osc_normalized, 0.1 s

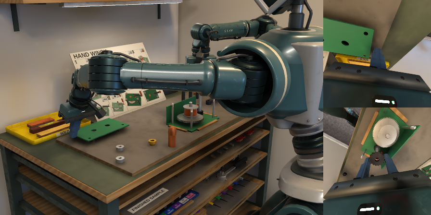R 416 -137 146, 0 -1 -100, 71 71 -1, 41. L 604 325 50, 37 1 -93, 1 100 2, 0. Base. Camera -303 941 490, 61 -72 -32, -76 -65 0

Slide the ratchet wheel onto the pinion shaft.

[0.000, -0.007, -0.019, 0.000, 0.000, 0.000, 0.44, 0.000, 0.000, 0.000, 0.000, 0.000, 0.000, 0.99, 0.000, 0.000, 0.000]
